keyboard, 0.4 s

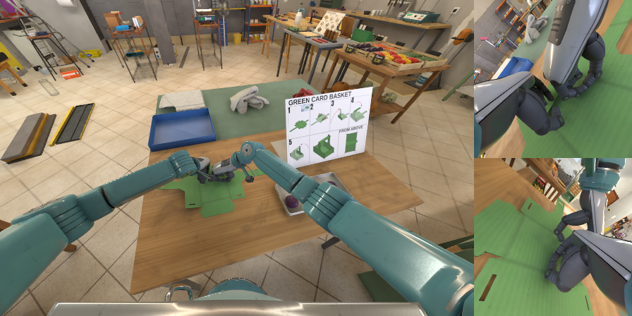R -68 574 382, -9 100 1, -99 -9 10, 0, tips 18 40 104, 20 50 106, 7 45 63. L -135 562 396, -1 100 -3, -15 -3 -99, 7, tips 18 -31 107, 18 -64 108, 6 -44 74. Base. Head 0 48. Camera 1390, 0 74 67, 100 0 0

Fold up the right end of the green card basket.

L> r1 x1
